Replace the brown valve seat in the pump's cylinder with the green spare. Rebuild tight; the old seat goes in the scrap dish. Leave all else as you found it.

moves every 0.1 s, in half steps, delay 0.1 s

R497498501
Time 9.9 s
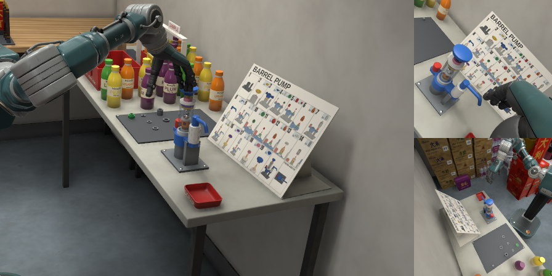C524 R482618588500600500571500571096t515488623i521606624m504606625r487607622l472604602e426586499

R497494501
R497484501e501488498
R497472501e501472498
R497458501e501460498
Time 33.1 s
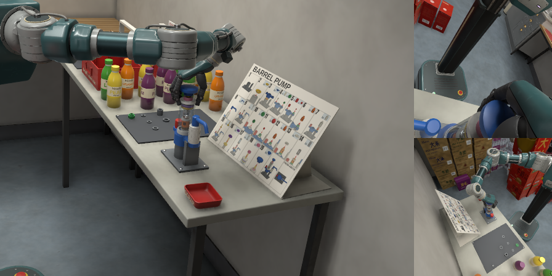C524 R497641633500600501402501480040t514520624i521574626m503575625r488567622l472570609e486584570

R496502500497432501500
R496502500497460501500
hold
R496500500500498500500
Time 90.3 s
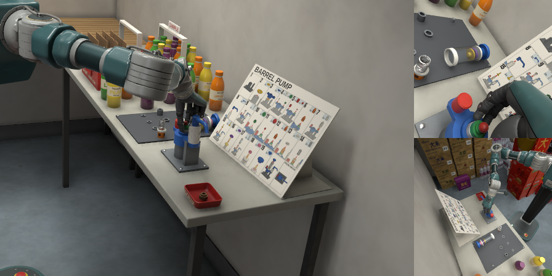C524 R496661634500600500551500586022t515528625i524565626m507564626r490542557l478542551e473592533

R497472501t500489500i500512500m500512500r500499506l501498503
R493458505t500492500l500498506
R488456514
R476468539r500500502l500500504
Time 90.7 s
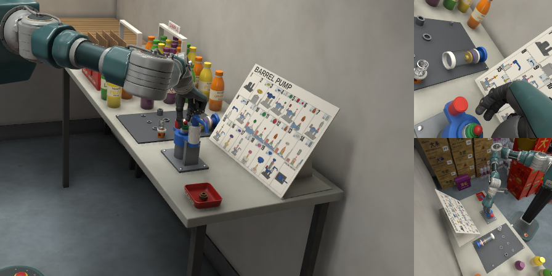C524 R496656635500600500551500586043t515518625i524576626m507576626r490540562l478540555e473591533

R462488566r500500502
R452508586500500500500r500500502
R448520593r500500502l501500501
R447532592e539496600
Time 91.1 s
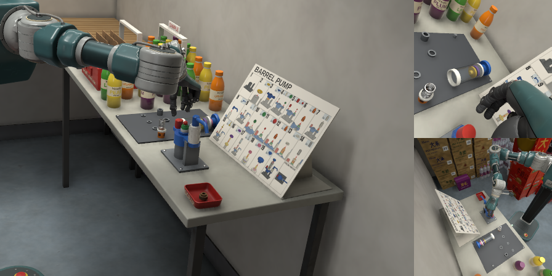C524 R489653647500600500551500586046t515516625i524577626m507577626r490541564l478539559e479591544

R448540584r500500501e528496600
R458542569
R469544552
R483538529
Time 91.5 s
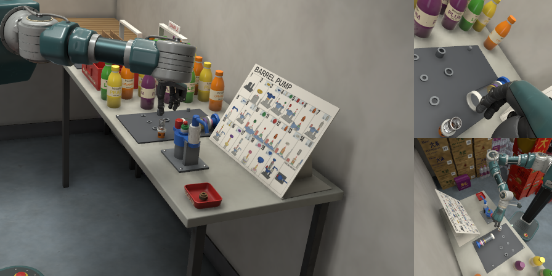C524 R479661665500600500551500586046t515516625i524578626m507577626r490540566l479539559e485592565

R490528511
R495516502
hold
hold
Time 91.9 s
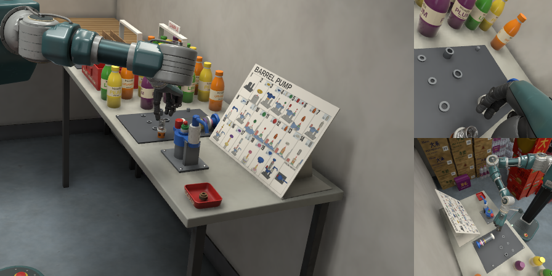C524 R477667669500600500551500586046t515516625i524578626m507577626r490540566l479539559e486595570

hold
R496518498
R494540495
R496558495
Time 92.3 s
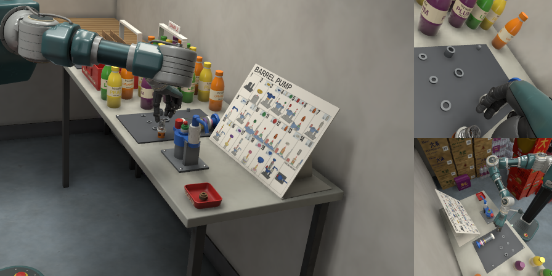C524 R476670668500600500551500586046t515516625i524578626m507577626r490540566l479539559e486596570

R496562498
R498552499e497524510
R498536499e498514508
R497516501
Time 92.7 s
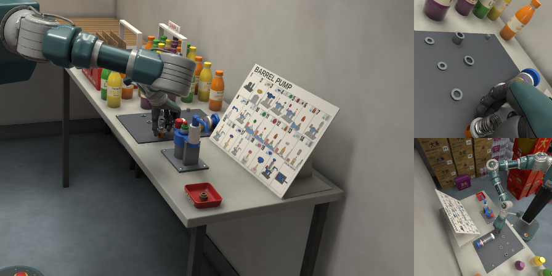C524 R476682668500600500551500586046t515516625i524578626m507577626r490540566l479539559e485602572

hold
R498498499
hold
hold
hold
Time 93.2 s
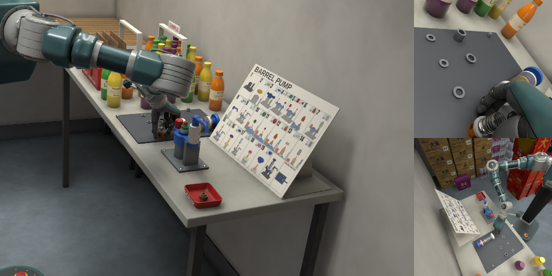C524 R476683668500600500551500586046t515516625i524578626m507577626r490540566l479539559e485603572

Rt500505500i499493500m499494500
hold
Rt500505500i500493500m500494500
Rt500505500i500493500m500494500
Rt500505500i500493500m500494500
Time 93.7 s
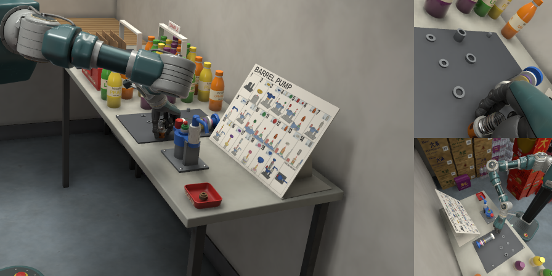C524 R476683668500600500551500586034t515522625i524570626m506570626r490540566l479539559e485603572

Rt500505499i500492499m500494499
Rt500505499i500492499m500494499
Rt500505500i500493500m500494500
Rt500499500i500499500
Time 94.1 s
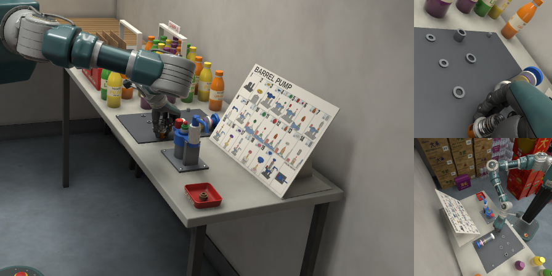C524 R476683668500600500551500586020t515527624i524561626m506563625r490540566l479539559e485603572

Rm500495500
R497500501t500504499i499496499m500499499
R497498501t501510498i499494498m500498498r500500498l500500499
R497488501i499495499m500500499r500500497l500500497
